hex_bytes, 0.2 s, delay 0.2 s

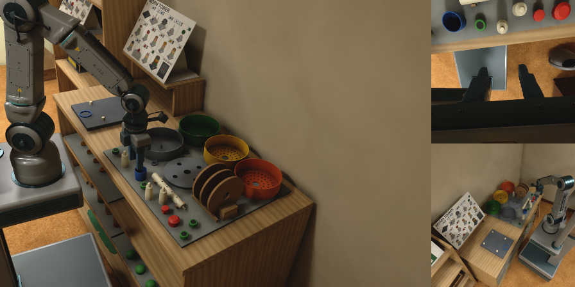R -171 753 954, -1 100 0, 56 0 -83, 44. Camera 942, 6 57 82, 99 -11 0

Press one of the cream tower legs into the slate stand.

8BC80794280F7FD7AF99C
